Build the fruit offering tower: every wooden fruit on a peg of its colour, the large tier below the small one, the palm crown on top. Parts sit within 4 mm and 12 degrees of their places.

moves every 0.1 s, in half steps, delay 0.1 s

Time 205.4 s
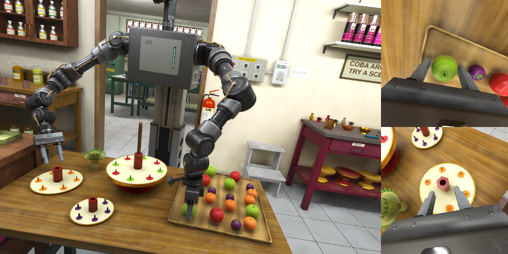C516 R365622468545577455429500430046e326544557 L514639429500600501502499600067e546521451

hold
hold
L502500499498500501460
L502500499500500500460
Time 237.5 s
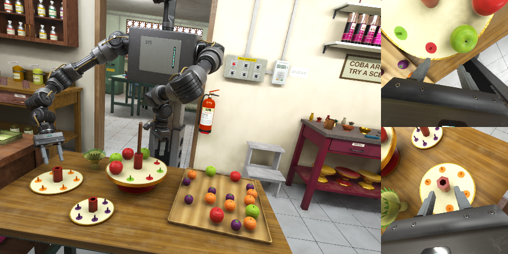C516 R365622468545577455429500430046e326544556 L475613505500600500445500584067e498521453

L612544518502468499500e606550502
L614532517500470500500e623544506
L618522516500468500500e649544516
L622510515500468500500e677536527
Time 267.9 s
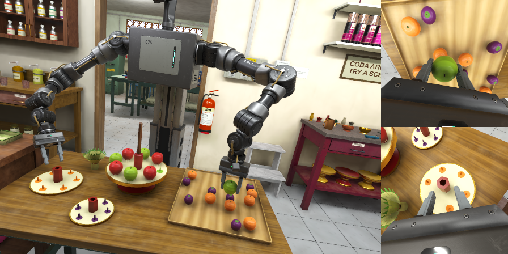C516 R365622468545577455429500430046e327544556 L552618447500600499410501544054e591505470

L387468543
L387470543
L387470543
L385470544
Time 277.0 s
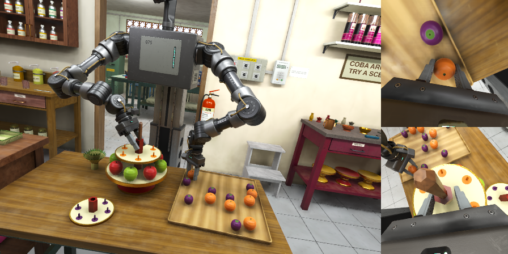C516 R456596475560577478466500406046e355543510 L518640500500600500438500578046e567539469

R469458510 L496452501
R449436517 L480426501e468470462
R433428517 L461414504500502500500e430468444
R414448494502510499500 L440410503502504499500
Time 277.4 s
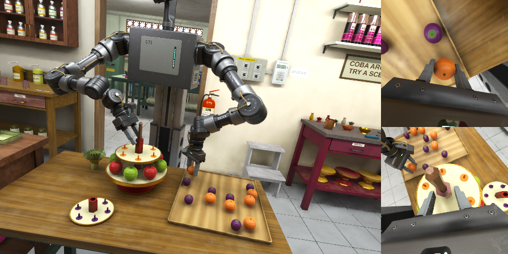C516 R451589477560577478466500406046e349539510 L517632500499600500438500578046e565535466

R404482466502520499500 L426414502502506499500
R403518443502528499500 L416420500500506497500e323450435
R408540428499534498500 L411426499499506498500e309432444
R417554423499536498500 L408430502499506498500e308414461
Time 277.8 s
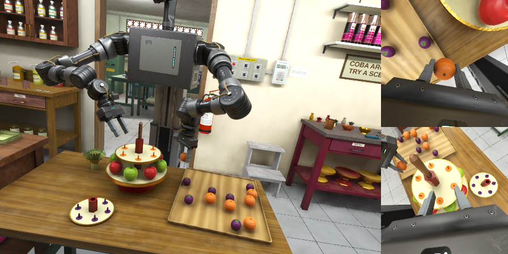C516 R436582474559577473458500409046e337532517 L506617501499600501440499580046e540528453

R420562421499538498500 L405432504e324406478
R426564421499536498500 L403436503502506499500e357412497
R432570422497538500500 L402440501502506499500
R436572421497538500500 L401440500500506500500
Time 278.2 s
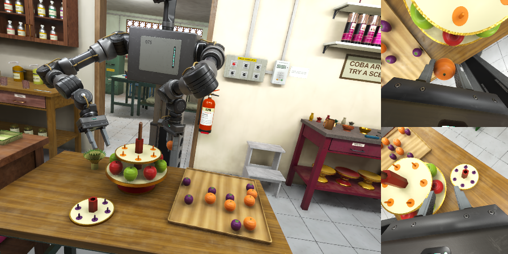C516 R418595457551576459436501423046e334536525 L486602501500600500443500582046e506511448

R440576420497538500500 L402440499500506500500e406406516
R446576420497536500500 L401442494e419404521
R454576424497534500500 L397444490500506500500e437416519
R470568434497524500500 L398448484501506502500e457438518
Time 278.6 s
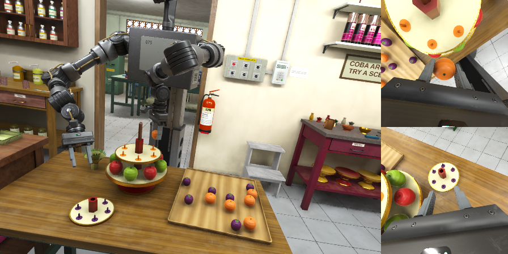C516 R406609441539575447419501441046e339543526 L466590501500600500446501584046e488494451

R489556447498516501500 L400454474501506502500e467450517
R500532469 L409468454501506502500
R505514488 L419488435
L435518426498504501500e505520496
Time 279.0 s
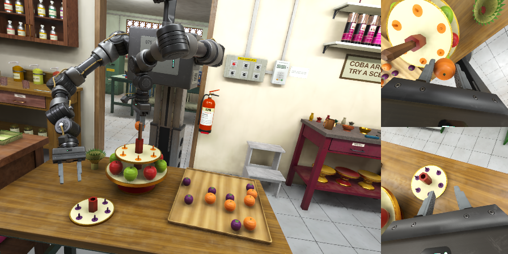C516 R402620431532575442412500452046e347548522 L447581496500600500450500586046e481484454

L455546434498504501500
L475560455
L489556475
L498538491
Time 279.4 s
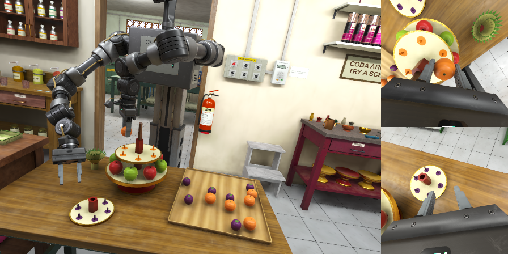C516 R401621431532575441412500452046e347548522 L436588483500600501452500588046e481489454

hold
L501502502
hold
hold
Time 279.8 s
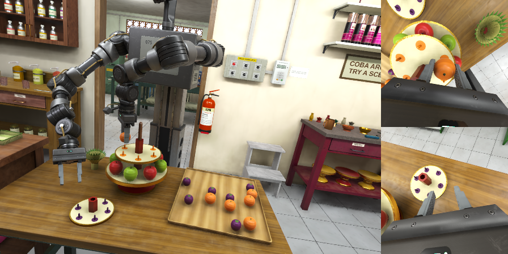C516 R402620431532574441412500452046e347548522 L436592482500600500452500588046e481493454

L500518500
L501534502
L501542502
L500534500
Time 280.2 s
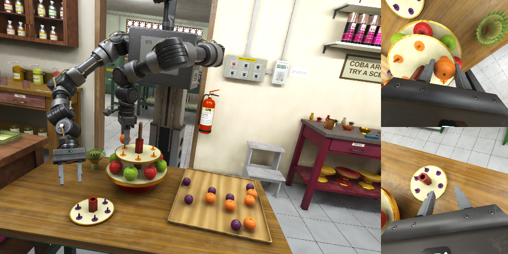C516 R402621431532574441412500452046e347548522 L436595482500600500452500588046e481495455

L500522500
hold
hold
hold
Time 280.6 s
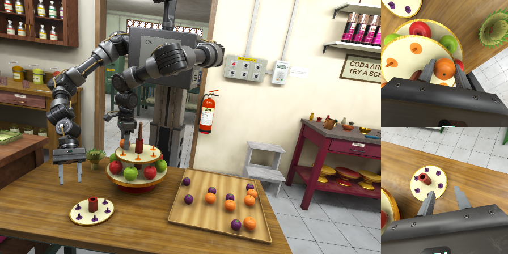C516 R402621431532575441412500452046e347548522 L436600482500600500452500588046e481499455

L500500500500500500514
hold
hold
hold
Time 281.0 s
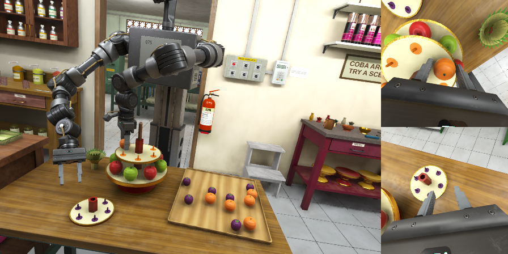C516 R402621431532574441412500452046e347548522 L436600482500600500452500588060e481499455

L501486502
L501462502
L505434493
L513416478
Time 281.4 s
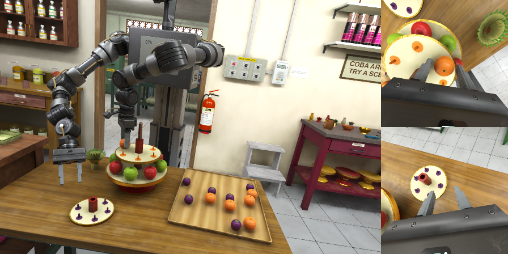C516 R402621431532574441412500452046e347548522 L436596482500600500452500588060e481497455

L527420454
L543444427
L562472409
L576494407
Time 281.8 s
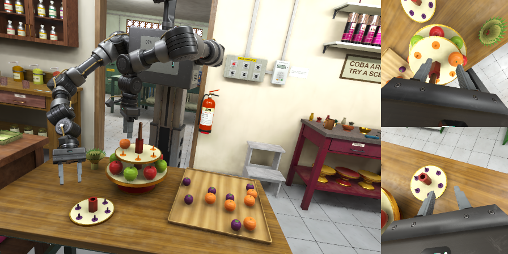C516 R402620431532574441412500452046e347548522 L442582472500600500452500588060e489485450

L585510421
L598522439e596500477
L607532457
L611536470
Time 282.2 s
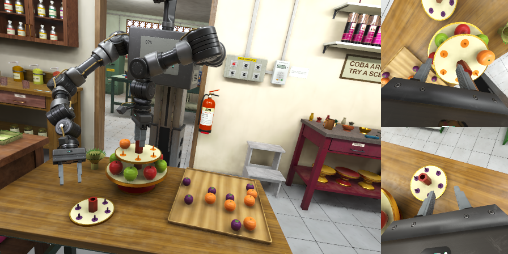C516 R402621431532575441412500452046e347548522 L457584458500600500452500588060e508484444

L614540480
L615540487
L614542493
L612544497
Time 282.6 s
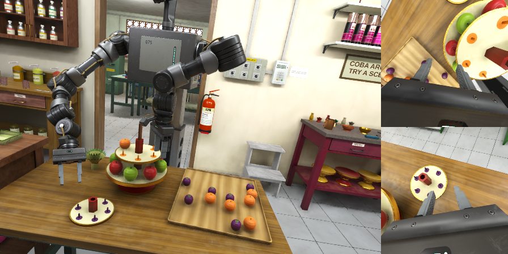C516 R402621431532575441412500452046e347548522 L482592453500600500452500588060e528488443

L609544500
L611546501e608540526
L612548503e609540534
L612552503e607540541
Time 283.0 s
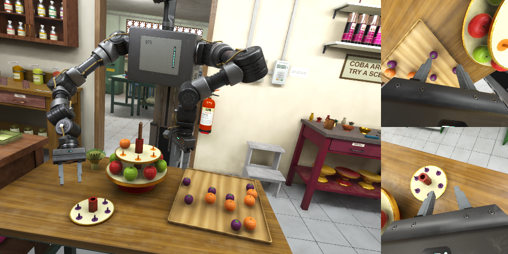C516 R402620431532574441412500452046e347548522 L503601453500600500452500588060e550494446

L608554504e605548550
L603560502
L598566501
L589574501
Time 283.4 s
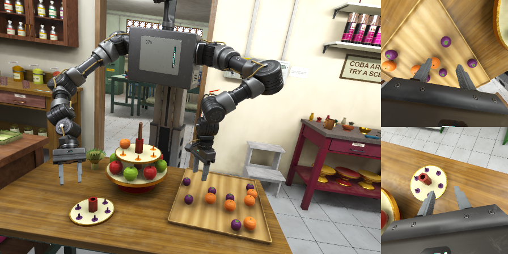C516 R402620431532575441412500452046e347548522 L522611454500600500452500588060e570503455

L571576503
L545572501
L524554501
L507528499
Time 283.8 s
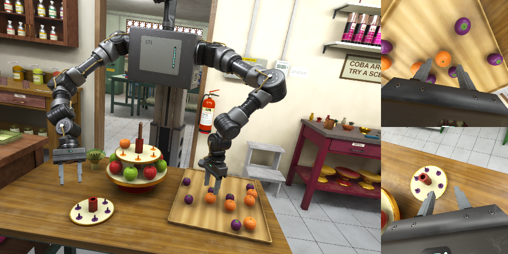C516 R402620431532575441412500452046e347548522 L537627454500600500452500588060e578510461

hold
hold
hold
L500524500
L500548500
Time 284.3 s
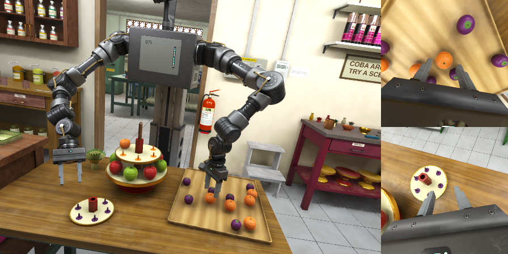C516 R402621431532574441412500452046e347548522 L537629454500600500452500588060e578513462

L500558500
L499548498
L500530500
hold
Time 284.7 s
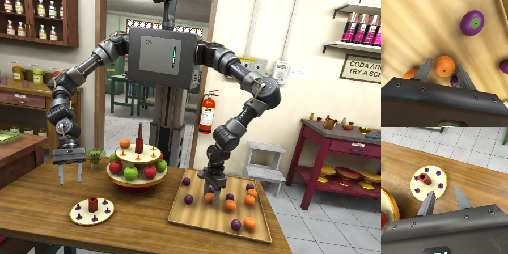C516 R402621431532575441412500452046e347548522 L537638454500600500452500588060e575519462

hold
hold
L500500500500500500460
L500500500500500500460
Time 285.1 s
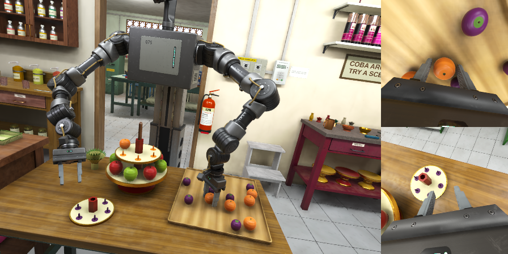C516 R402620431532574441412500452046e347548522 L537640454500600500452500588060e574520462

L500500500500500500460
L498498501500500500490
L498486501500500500490
L497464500500500500490
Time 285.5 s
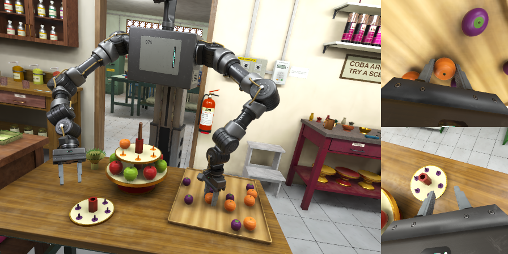C516 R402621431532575441412500452046e347548522 L537640454500600500452500588047e574520462

L485442497
L460426499
L435420500
L418422499
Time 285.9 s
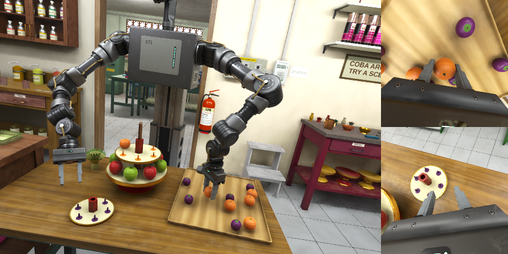C516 R402620431532575441412500452046e347548522 L536632454500600500452500588047e576514461

L409428498
L405434499
L402438499
L399440498
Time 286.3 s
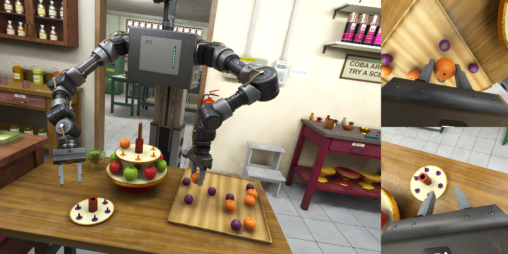C516 R402621431532575441412500452046e347548522 L520617454500600500452500588047e567509454

L398440500e407468461
L398442500
L395444499
L396446501
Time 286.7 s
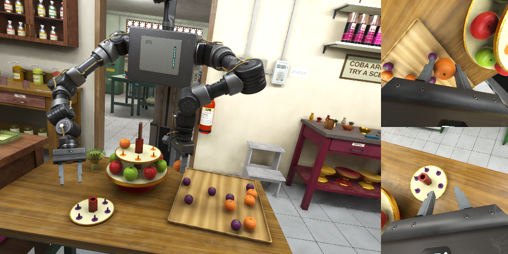C516 R402621431532575441412500452046e347548522 L498604453500600500452500588047e549503447

L398448502
L396448504
L396452507
L394454511
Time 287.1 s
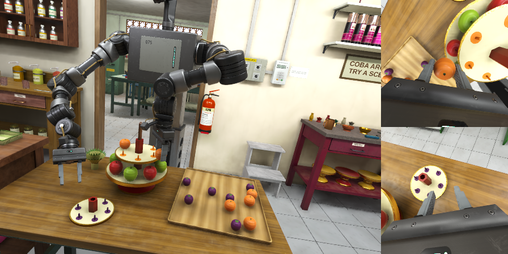C516 R402621431532575441412500452046e347548522 L477594454500600500452500588047e531498443

L391462516e387460506
L390470525e378456514
L395486533e386476520
L404506541e398506525
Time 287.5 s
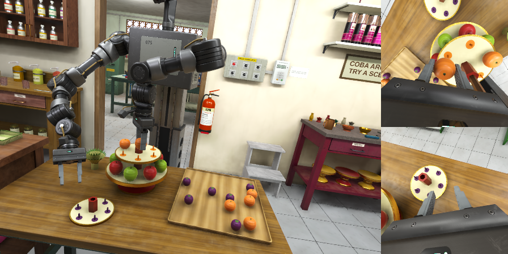C516 R402621431532575441412500452046e347548522 L456586457500600500452500588047e509491444

L426528539
L452538527
L478538514
hold
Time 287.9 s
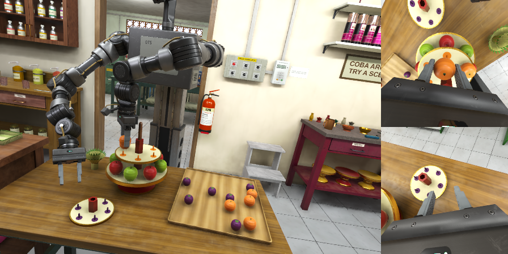C516 R401621431532574441412500452046e347548522 L440590464500600500452500588047e493494449

hold
hold
hold
L500518500
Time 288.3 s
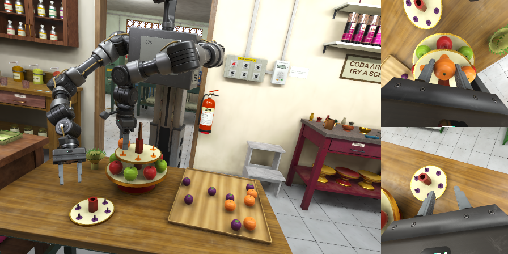C516 R402621431532575441412500452046e347548522 L440592464500600500452500588047e492496450

L500536500
L500544500
L500534500
L500520500
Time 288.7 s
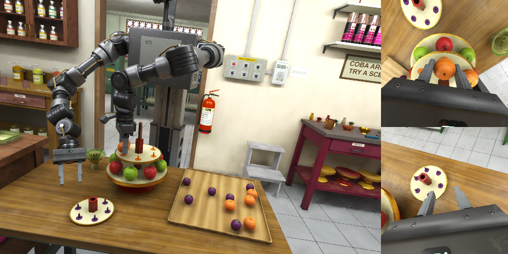C516 R402621431532574441412500452046e347548522 L439597464500600500452500588047e491500450

hold
hold
hold
L501500502500500500512
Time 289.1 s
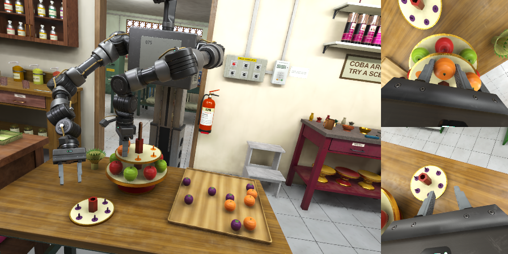C516 R402620431532574441412500452046e347548522 L439600464500600500452500588047e491502451

hold
hold
hold
L500486500
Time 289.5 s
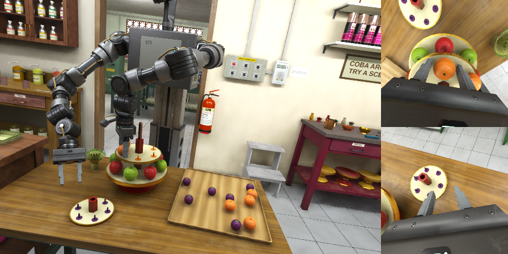C516 R402621431532575441412500452046e347548522 L440600464500600500452500588059e491502451

L500462500
L509434495
L528418490
L557424481502498499500
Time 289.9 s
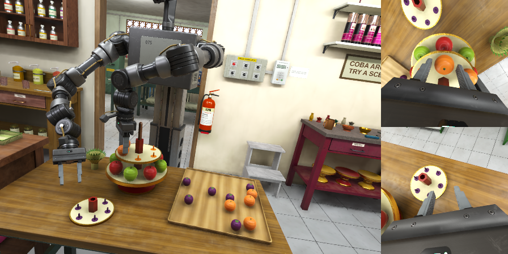C516 R402621431532574441412500452046e347548522 L440594464500600500452500588059e492497450

L588450471502494499500
L608482467502490499500
L619504465500490500500
L619518471500490500500e611502485
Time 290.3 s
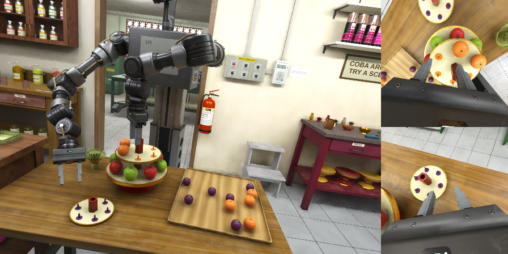C516 R402620431532574441412500452046e347548522 L452583460500600500450500587059e508489444

L618526476500490500500
L615532482500490500500
L616536483500490500500
L616540483502490499500
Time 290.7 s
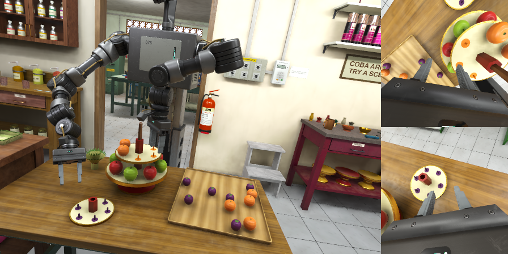C516 R402621431532575441412500452046e347548522 L478588454500600500443500582059e531490443

L614540483500490500500
L615544487500490500500
L613544489499490498500e601520533
L613548489499490498500e596516537
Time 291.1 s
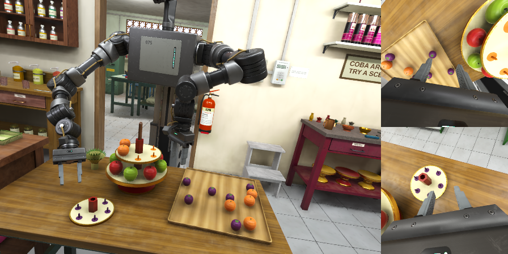C516 R402621431532575441412500452046e347548522 L500596451500600500438500578059e553496447

L612548487500490500500
L613550489500488500500
L613550489500488500500
L612552490500490500500
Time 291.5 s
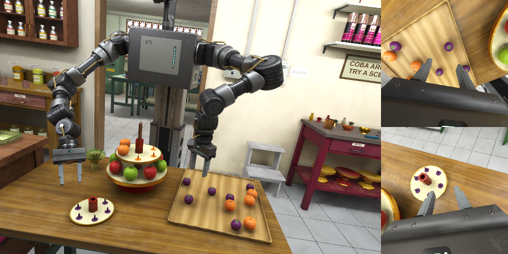C516 R402621431532574441412500452046e347548522 L522605449500600500432500574059e571499455

L609554490500490500500
L603558489500490500500e549518540
L600564489499490498500e535522533
L583564490e524532529
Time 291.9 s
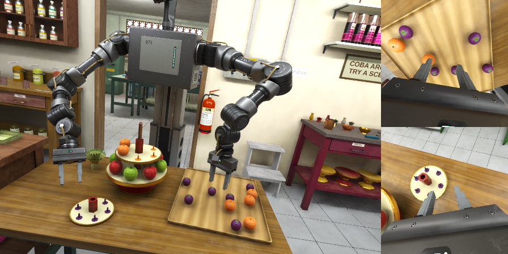C516 R402620431532575441412500452046e347548522 L544616447500600501427500569059e584503464

L560562494498496501500e516540526
L534548497498498501500e506536516
L516526500
hold
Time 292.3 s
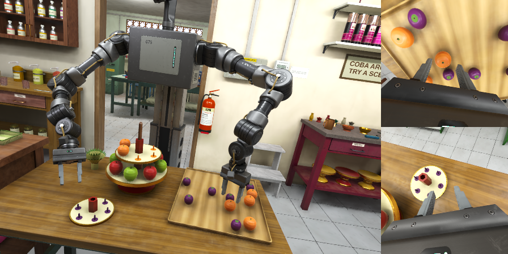C516 R402620431532575441412500452046e347548522 L557628445500600501425500566059e588510469

hold
hold
hold
L500524500
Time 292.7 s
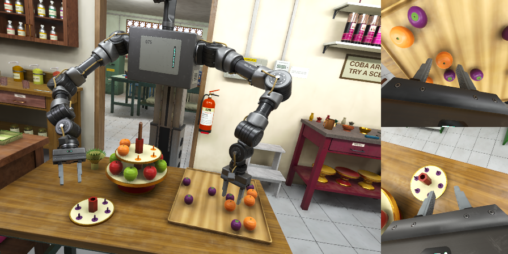C516 R402621431532574441412500452046e347548522 L557629445500600500425500566059e588510469

L500546500
L498558501
L500548500
L500530500
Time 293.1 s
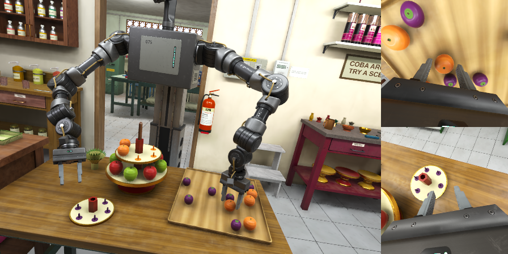C516 R402621431532575441412500452046e347548522 L557636445500600500425500566059e585515468

hold
hold
hold
hold
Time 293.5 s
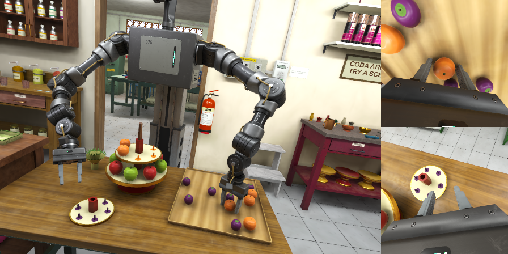C516 R402620431532574441412500452046e347548522 L557640445500600500425500566059e583518468

L500500500500500500460
L500500500500500500460
L500500500500500500460
L500500500500500500460
L500496500500500500490
